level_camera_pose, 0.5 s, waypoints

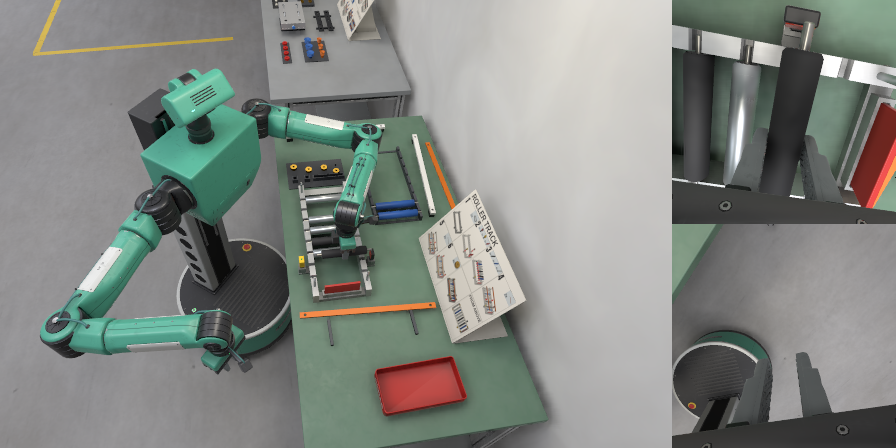R -247 1158 413, 0 100 0, -51 0 -86, 22. L 67 1242 829, 0 100 0, 15 0 -99, 29. Base. Camera 1350, 2 80 61, 100 -3 0
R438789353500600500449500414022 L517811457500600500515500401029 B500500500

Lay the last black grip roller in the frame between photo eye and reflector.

L512818456500600500515500401000
